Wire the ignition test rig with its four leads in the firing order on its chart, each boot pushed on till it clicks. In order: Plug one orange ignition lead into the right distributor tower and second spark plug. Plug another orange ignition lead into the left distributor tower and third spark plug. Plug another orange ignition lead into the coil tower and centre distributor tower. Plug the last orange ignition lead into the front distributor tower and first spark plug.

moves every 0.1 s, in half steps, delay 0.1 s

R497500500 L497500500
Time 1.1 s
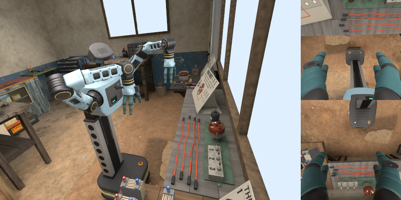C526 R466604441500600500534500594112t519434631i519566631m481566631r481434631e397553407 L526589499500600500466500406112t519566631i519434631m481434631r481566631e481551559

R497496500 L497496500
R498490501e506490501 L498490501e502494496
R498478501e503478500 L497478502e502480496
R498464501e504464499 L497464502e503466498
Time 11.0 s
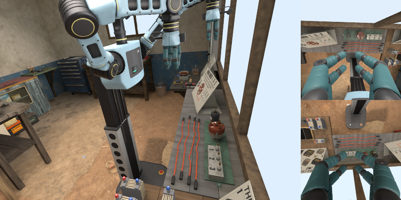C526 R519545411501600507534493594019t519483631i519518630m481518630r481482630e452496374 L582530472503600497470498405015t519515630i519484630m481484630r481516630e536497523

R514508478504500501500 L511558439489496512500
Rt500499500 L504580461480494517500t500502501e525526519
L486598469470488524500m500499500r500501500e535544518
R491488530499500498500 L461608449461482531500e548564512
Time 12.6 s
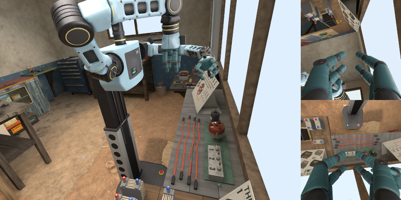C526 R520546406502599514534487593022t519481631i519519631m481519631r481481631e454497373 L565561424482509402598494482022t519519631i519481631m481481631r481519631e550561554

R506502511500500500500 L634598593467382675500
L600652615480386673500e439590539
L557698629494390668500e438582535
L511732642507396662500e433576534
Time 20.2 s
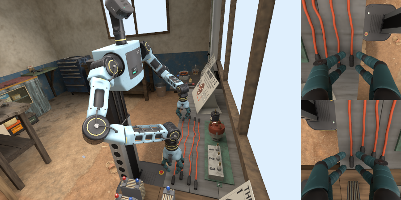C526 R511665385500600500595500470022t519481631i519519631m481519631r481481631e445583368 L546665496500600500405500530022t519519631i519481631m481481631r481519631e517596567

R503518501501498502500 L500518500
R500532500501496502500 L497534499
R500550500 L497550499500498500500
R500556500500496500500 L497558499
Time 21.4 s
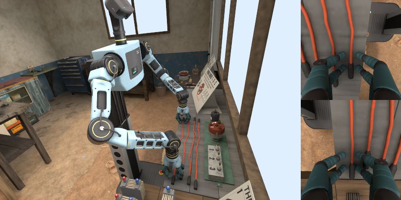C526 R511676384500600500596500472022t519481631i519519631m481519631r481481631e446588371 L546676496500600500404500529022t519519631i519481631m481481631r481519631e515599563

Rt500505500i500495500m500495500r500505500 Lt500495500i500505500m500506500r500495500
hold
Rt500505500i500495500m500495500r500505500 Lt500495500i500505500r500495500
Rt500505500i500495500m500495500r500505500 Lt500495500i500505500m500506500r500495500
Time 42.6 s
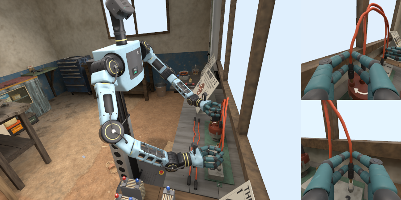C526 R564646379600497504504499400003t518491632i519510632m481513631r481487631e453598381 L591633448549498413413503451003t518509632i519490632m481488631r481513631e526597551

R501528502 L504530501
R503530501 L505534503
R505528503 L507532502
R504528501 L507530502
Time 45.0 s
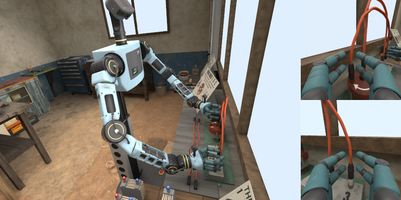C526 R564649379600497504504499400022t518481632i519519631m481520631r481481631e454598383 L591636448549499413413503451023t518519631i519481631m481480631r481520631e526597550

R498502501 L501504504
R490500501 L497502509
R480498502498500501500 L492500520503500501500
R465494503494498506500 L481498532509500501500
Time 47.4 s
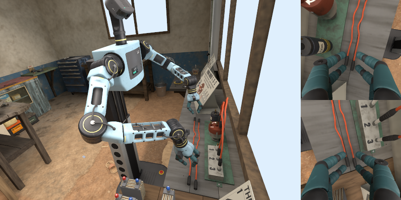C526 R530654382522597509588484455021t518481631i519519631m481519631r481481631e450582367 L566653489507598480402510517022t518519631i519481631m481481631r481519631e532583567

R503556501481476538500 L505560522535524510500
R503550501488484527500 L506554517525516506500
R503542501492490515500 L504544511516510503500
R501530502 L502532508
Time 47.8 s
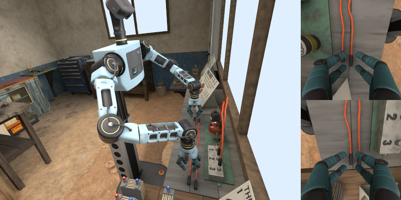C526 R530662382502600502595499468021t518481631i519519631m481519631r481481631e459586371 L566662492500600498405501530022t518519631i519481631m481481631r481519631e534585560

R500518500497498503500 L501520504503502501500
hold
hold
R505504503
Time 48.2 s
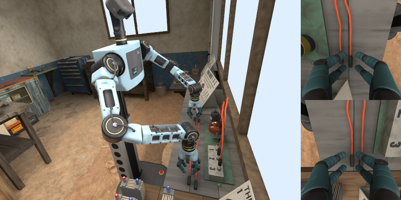C526 R529665381500600500595500469021t518481631i519519631m481519631r481481631e460587372 L566665493500600500405500531022t518519631i519481631m481481631r481519631e534586559

hold
hold
R503516503500498500500 L503518501
R505532503 L501532502
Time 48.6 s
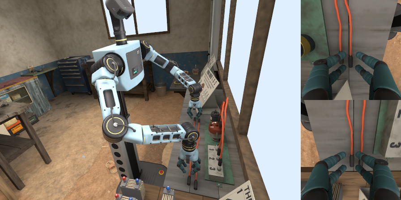C526 R530665381500600500595500469021t518481631i519519631m481519631r481481631e460587372 L566665493500600500405500531022t518519631i519481631m481481631r481519631e534586559

R506548504500496500500 L501550502
R506554504 L501556502
R505552503499498498500 L503554503
R503544503 L501546504
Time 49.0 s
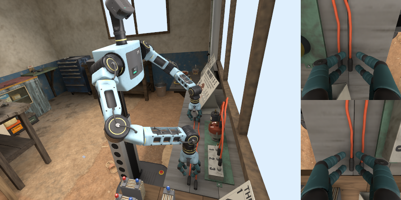C526 R530672382499600500596501471021t518481631i519519631m481519631r481481631e462590375 L566672493499600500405499531022t518519631i519481631m481481631r481519631e533589556

R501532502 L503532501
R501520502 L503522501
R501512502
hold
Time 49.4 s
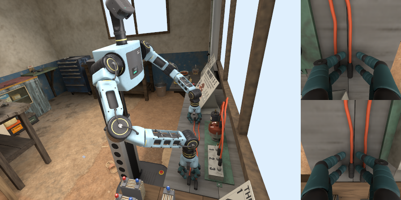C526 R530676382500600500596500471021t518481631i519519631m481519631r481481631e462591376 L566676493500600500405500531022t518519631i519481631m481481631r481519631e532590554

hold
Li500499500
Rt500499500 L503508501
hold
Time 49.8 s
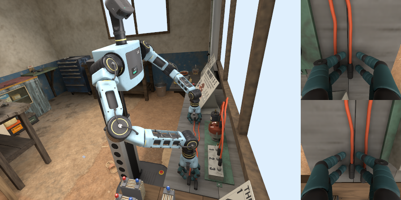C526 R530676382500600500596500471021t518482631i519519631m481519631r481481631e462591376 L566676493500600500405500531022t518519631i519481631m481481631r481519631e533590554

Rt500505500i500495500m500495500r500504500 Lt500496500i500504500m500504500r500496500
Rt500504500
Rt500505500r500504500 Lt500496500r500495500
Rt500505500i500495500m500495500r500504500 Lt500496500i500504500m500505500r500495500
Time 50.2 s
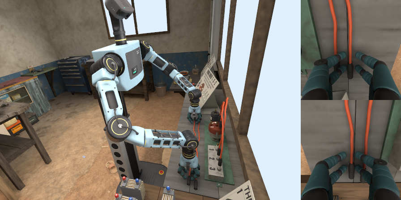C526 R530676382500600500596500471014t518485631i519515631m481516631r481484631e462591376 L566676493500600500405500531016t518516631i519484631m481483631r481516631e533590554

Ri500495500m500495500r500504500 Lt500496500i500504500r500495500
Rt500505500m500499500r500499500 Lt500496500i500504500m500502500r500495500
Rt500505500i500495500r500499500 Lt500496500i500504500m500499500r500501500
Rt500505500i500495500m500501500 Lt500496501i500504501r500501500
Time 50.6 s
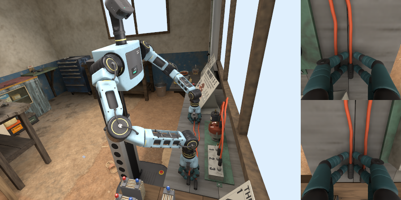C526 R530676382501600500596499471006t518489631i519511631m481514632r481484631e462591376 L566676493500600500405500531008t518512631i519488631m481484631r481514631e533590554

Rt500506500i500494500 Lt500496500i500504500r500501500
Rt500507500i500493500 Lt500495500i500505500
Rt500505498i500493497m500494498r500506498 Lt500493500i500506500
Rt500511494i500484492m500485494r500514495 Lt500493499i500507499
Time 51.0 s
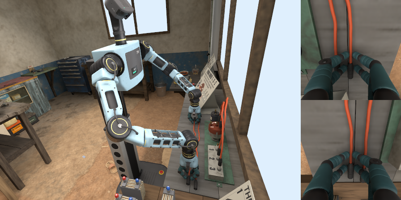C526 R530676382501600500596499471004t518491633i519511633m481515632r481484631e462591376 L566676493500600500405500531005t518510632i519489632m481483631r481515631e533590554

Rt500516492i500477488m500478491r500521492 Lt500494499i500505499
Rt500517491i500476487m500478490r500521491 Lt500491496i500512495m500509497r500491497
Rt500517492i500476488 Lt500487493i500519491m500516494r500484493
Lt500483491i500524487m500521491r500479490
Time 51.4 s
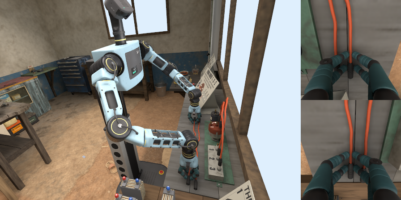C526 R530676382501600500596500471004t518490632i519510632m481512631r481486631e463591376 L566676493500600499405500531004t518509633i519489633m481485631r481513631e533590554

hold
hold
R504500501501500497500 L503504501500498500500
R503492501503500495500 L499494504497498499500
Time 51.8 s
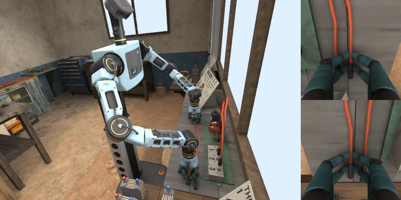C526 R530676382500600500596500471004t518490632i519510632m481512631r481486631e462591376 L566676493500600500405500531004t518509632i519490632m481486631r481512630e533590554

R497474503506504485500 L496476506491494497500
R492456507512506477500 L490456508481490494500
R484436509520510464500 L480436511470484491500
R481426513527514453500 L474424511458480488500e471462598
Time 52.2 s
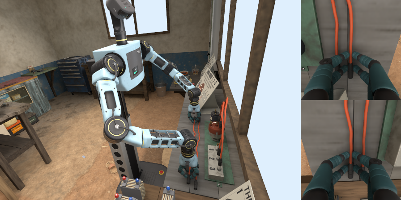C526 R530672382509600504595493469004t518490632i519510632m481512631r481486631e454588372 L565672493502600494404504528004t518509632i519490632m481486631r481512630e531588562

R484420516533518447500 L476420510449476485500
R490422520538520443500 L480422511443474485500
R499426528542522442500 L489428510438472485500
R506432536544524441500e429416469 L496434508436472485500
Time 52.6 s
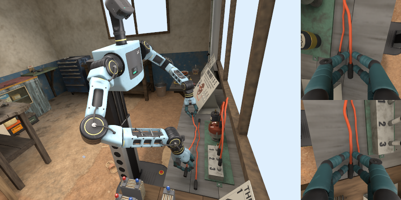C526 R527659385537591518586473457004t518490632i519510632m481512631r481486631e438578365 L561659494513594469402517512004t518509632i519490632m481486631r481512630e524580579

R511436545546526443500 L503438503436472485500
R517438553547526445500 L508442499437472487500
R522444554544528448500e479454486 L513448496439474486500
R522452548539530452500e495460485 L516454492441476488500
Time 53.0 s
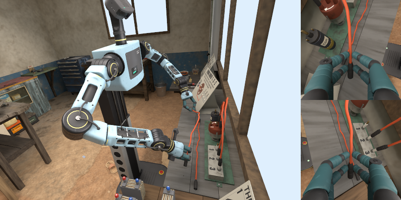C526 R529649391565569531569462438004t518490632i519510632m481512631r481486631e432570362 L561648494527578443404525490004t518509632i519490632m481486631r481512630e517573589

R524456549538536454500e496486495 L522458491442478490500
R531454562539538453500 L528460489442478490500
R535452581542540455500 L534462487440478490500
R543456585542544455500 L539462485438478491500
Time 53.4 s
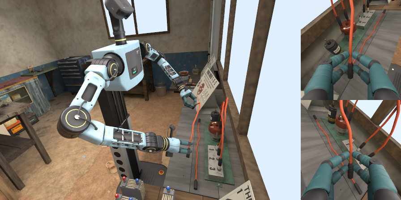C526 R533641397585544529546463420004t518490632i519510632m481512631r481486631e431572364 L564640491539556427408525470003t518509632i519490632m481486631r481512630e511574592

R552460595543544458500 L548464484439478493500
R561462604544544462500 L555466480439478493500
R574466617544540467500 L561470476441480494500
R587466625543536469500 L567472472444480495500
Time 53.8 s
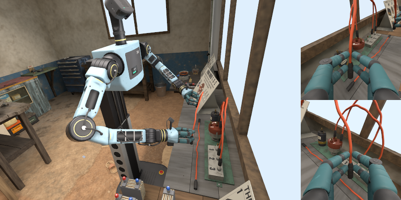C526 R541634411597518515519476405003t518491632i519510632m481512631r481486631e430590377 L571633488550528418413515453003t518509632i519490632m481486631r481512630e506583588

R601468627538534475500 L572474470451484497500i500523488
R614472623531532479500 L578476468460486499500
R627474610523530486500e589570631 L579480466472490499500
R636480592516526491500e604548619 L579484464482494497500
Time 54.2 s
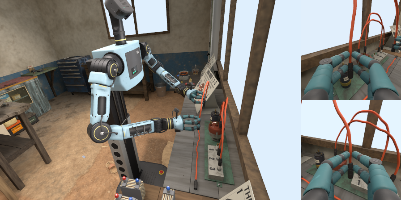C526 R556629430600502498498495400003t518490632i519510632m481512631r481486631e441607400 L582628484557506418418503443003t518509632i519490632m481486631r481512630e508591579

R635484571509520495500 L572488462489496499500
R626490551504512499500 L563494462
R604496533 L549498469
R575500517501502502500 L533502479
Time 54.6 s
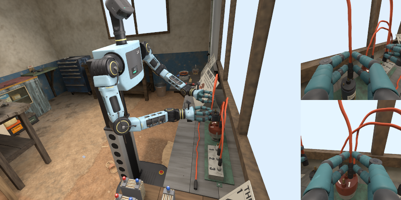C526 R576626440599499487487500401003t518490632i519510632m481512631r481486631e459610415 L592625478558500419419500442003t518509632i519490632m481486631r481512630e515594572

R547502508 L520504489
R525500505 L509502495
hold
hold
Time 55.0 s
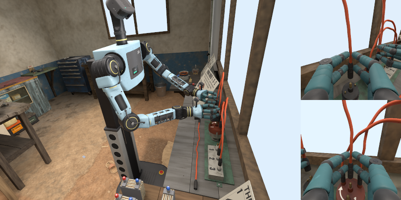C526 R583625441599500486486500401003t518490632i519510632m481512631r481486631e464610417 L595625475559500419419500441003t518509632i519490632m481486631r481512630e516594571

hold
hold
hold
hold
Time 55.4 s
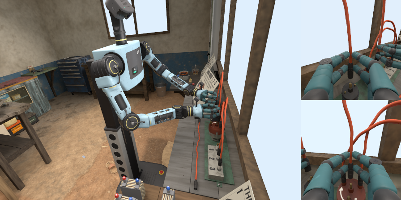C526 R583625441599500486486500401003t518490632i519510632m481512631r481486631e464610417 L595625476559500419419499441003t518509632i519490632m481486631r481512630e516594571

R504506501 L506506500
R506508500 L506506500
hold
hold
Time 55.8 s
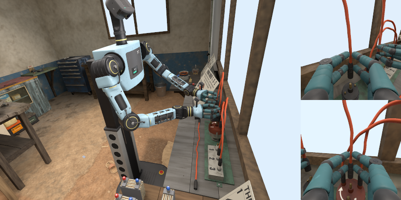C526 R584626441599500486486500401003t518490632i519510632m481512631r481486631e465610417 L596625475559500419419500441003t518509632i519490632m481486631r481512630e516594571

hold
hold
hold
hold
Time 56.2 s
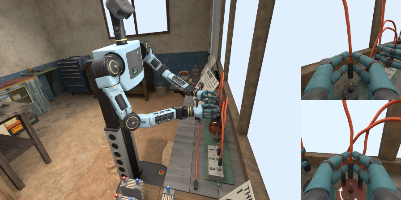C526 R584626441599500486486500401003t518490632i519510632m481512631r481486631e465610417 L596625476559500419419500441003t518509632i519490632m481486631r481512630e516594571

hold
hold
hold
R502516499t500522488i500469481m500472484r500528485 L503516501499500498500t500478488i500531482m500526486r500474486
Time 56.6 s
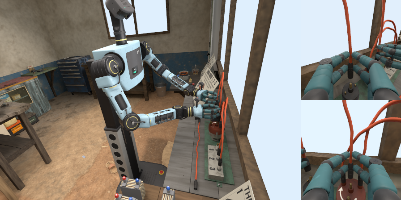C526 R584626441599500486486500401003t518490632i519510632m481512631r481486631e465610417 L596625475559500419419500441003t518509632i519490632m481486631r481512630e516594571

R502528499497500499500t500523487i500467480m500470483r500530484 L501528502t500477487i500532480m500528484r500472484
R500540500t500524487i500467479 L501540502t500476487i500533480
R501544502 L501544502499500498500m500528484r500472484
R503542501 L503542501
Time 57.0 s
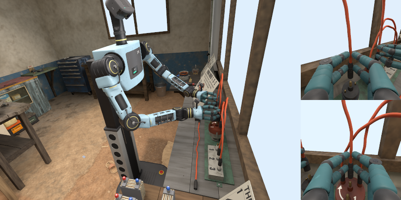C526 R584629441599499486486499401003t518491632i519510632m481512631r481487631e466609417 L595628476559499419419500441003t518509632i519490632m481487630r481512630e516595569

R503536501 L503538501
R504532501 L503534503
R503530503r500530483 L503532501
R504530501 L503532503
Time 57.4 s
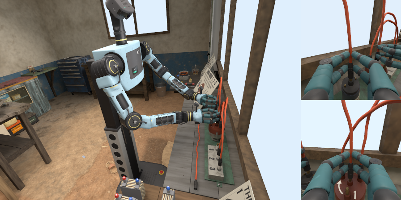C526 R583634441599498486486500401003t518491632i519510632m481512631r481487631e467609417 L595633476559498419419501441003t518509632i519490632m481487630r481512630e516596566

R504534501 L505534503
R506532500 L506532500
R508530497 L508532497
R509524495m500470482 L509526497
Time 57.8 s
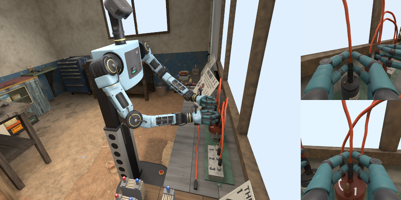C526 R583636441599497486486499401003t518491632i519510632m481512631r481487631e470608418 L594635476558497419419501442003t518509632i519490632m481487630r481511630e518597563

R511516494 L511518496
R509506495r500530483 L507506496
R505500496 L506502498
L506502500
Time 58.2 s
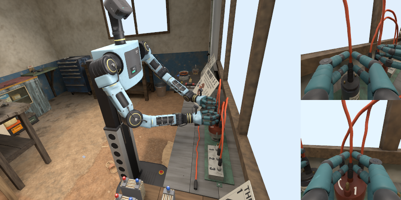C526 R583636441599498486486500401003t518491632i519510632m481511631r481487631e469609418 L595636476559498419419501441003t518509632i519490632m481487630r481511630e517597564

hold
hold
hold
Rt500523487i500468480m500471483 Lt500477487i500532480m500528485
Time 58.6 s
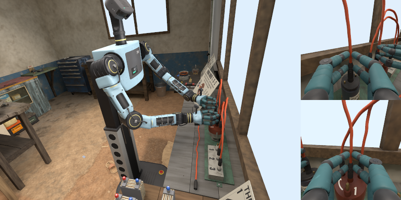C526 R583636441599499487487500401003t518491632i519510632m481511631r481487631e468609418 L595635476559499419419500441003t518509632i519490632m481487630r481512630e517597565

Rt500516491i500476486m500478488r500522489 Lt500484491i500524486m500521490r500480489
R505502503t500502497i500494496m500494497r500507497 Lt500499496i500506495m500506497r500495497
Rt500492499i500508499m500506500r500496500 Lt500509499i500493499m500495501r500506501
Rt500490499i500510499m500508500r500495500 Lt500510500i500491500m500494501r500507501
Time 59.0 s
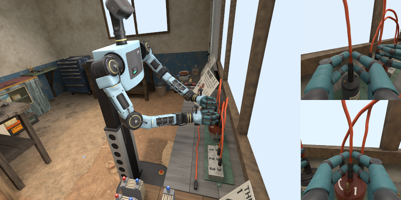C526 R583636441599499486486499401004t518490631i519510631m481512631r481486631e468609418 L595635476559499419419500441004t518510631i519490631m481487630r481513630e516597566

Rt500490500i500511500m500508500r500495500 Lt500510501i500489500m500493501r500507501
Rt500495500i500506500r500496500 Lt500504500i500494500
Rt500499500i500502500m500502500r500498500 Li500498500m500498500r500501500
Rt500501500r500500501
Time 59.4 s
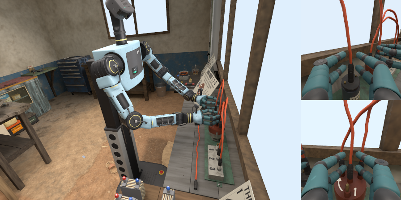C526 R583636441599499486486499401024t518480631i519520631m481520631r481480631e468609418 L595635476559499419419501441023t518520631i519480631m481480631r481520631e517597566

Rm500499500r500501500 Lm500501500
hold
R501504502 L501504504
R497504503 L500504506
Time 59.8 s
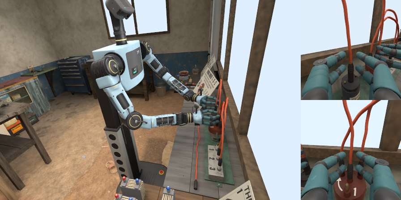C526 R584636441599499486486499401023t518481631i519520631m481519631r481481631e468609418 L595635476559499419419501441023t518519631i519481631m481481631r481520631e517597566

R487502504498500501500 L492502515
R476500504496496501500 L484500522505500503500
R460498500489490504500e446506450 L474498530512500504500
R448496496482480504500e433502429 L465496535521500506500
